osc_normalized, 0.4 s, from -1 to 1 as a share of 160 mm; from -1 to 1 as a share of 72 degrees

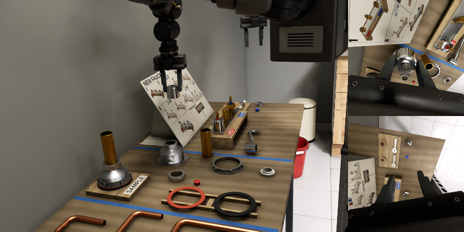R 400 -329 317, 0 0 -100, -82 -57 0, 50. L 502 176 238, 1 1 -100, -92 -39 -1, 45. Base. Camera -238 1139 553, 58 -75 -33, -81 -58 -10

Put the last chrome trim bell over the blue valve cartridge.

[0.000, 0.000, 0.000, 0.000, 0.000, 0.000, 0.09, -0.254, -0.637, -0.135, 0.000, 0.000, 0.000, 0.36, 0.000, 0.000, 0.000]
